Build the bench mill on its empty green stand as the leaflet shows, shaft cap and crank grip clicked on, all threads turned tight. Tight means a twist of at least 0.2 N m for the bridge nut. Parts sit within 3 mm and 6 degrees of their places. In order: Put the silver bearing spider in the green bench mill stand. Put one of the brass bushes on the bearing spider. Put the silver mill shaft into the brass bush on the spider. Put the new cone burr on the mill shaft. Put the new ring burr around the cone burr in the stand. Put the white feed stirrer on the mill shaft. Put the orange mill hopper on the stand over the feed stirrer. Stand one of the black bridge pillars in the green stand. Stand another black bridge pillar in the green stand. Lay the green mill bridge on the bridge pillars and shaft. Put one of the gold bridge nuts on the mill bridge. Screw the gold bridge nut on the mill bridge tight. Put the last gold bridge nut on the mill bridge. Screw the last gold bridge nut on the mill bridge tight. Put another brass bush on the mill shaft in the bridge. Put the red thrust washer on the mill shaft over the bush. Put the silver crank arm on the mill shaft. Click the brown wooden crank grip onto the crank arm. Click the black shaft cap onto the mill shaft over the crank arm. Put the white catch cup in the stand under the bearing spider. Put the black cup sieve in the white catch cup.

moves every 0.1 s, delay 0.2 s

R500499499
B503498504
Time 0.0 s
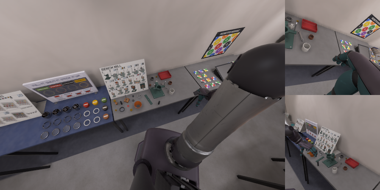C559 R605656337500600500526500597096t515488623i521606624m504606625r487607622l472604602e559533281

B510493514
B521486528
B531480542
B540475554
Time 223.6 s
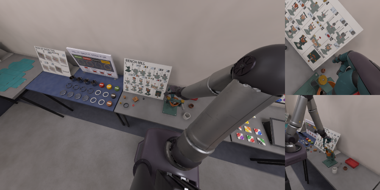C559 R559666349500600500495500600067t515492624i518603625m506544583r490540566l479539560e564535283

hold
hold
R489499500t500511501i500488502
R476500501
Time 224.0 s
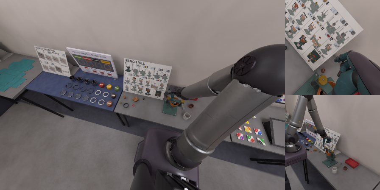C559 R559666349500600500495500600071t515488623i515606624m506543575r490540566l479539560e564535283

R458504503t500514501i500487501
R445509504t500512500i500489500
R436513505t500512500i500489500
R433515506t500512500i500490500
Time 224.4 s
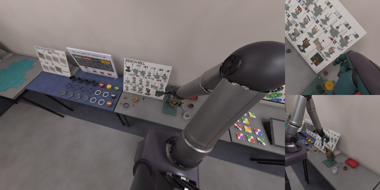C559 R550666350500600500495500600050t515502625i515591626m506543575r490540566l479539560e558535285

R432518506t500511500i500489500
R431519506501500500500t500510500i500489500
R431520505t500509500i500489500
R431521505t500507500i500494500
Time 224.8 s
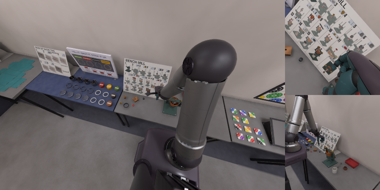C559 R528672352500600500495500600028t515517625i515577626m506543575r490540566l479539560e539538292

R432522505t500503500i499496500e438525502
R433523505t500501499i500496499m500501499e438528498
R433524506t500501500i500499500
R433524506
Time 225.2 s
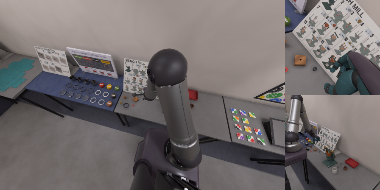C559 R506679355500600500495500600017t515524625i515569626m506543575r490540566l479539560e518544295

R433525506i500501500
R434527505501500500500
R435529505
R436530506
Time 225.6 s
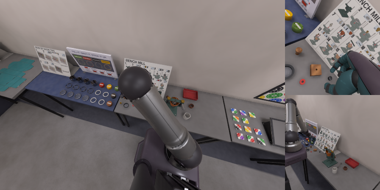C559 R484687357500600500495500600016t515525625i515568626m506544574r490540566l479539560e497555292

R437531506
R437533506502499501500
R440536504
R447539504
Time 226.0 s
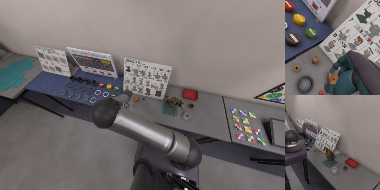C559 R464698360500600500496500600016t515525625i515568625m506544574r490540566l479539560e474576277

R462539502
R476534502501500500500
R489523501
hold
